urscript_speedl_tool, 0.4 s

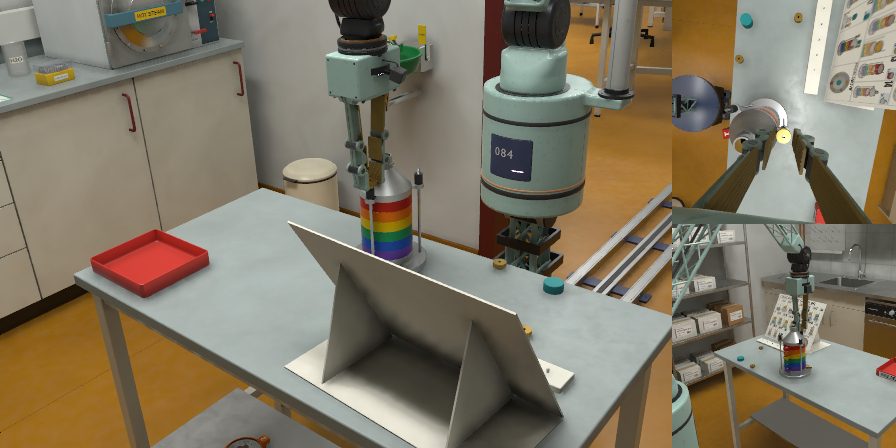R 30 524 1294, 0 100 0, -68 0 -73, 34. Base. Camera 756, -3 44 90, 100 6 0

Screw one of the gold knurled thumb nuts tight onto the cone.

speedl(in_tool([0.002, -0.001, -0.001, 0.00, 0.00, -1.51]), a=5)
rq_move(205)
set_base([0.000, 0.000, 0.000])
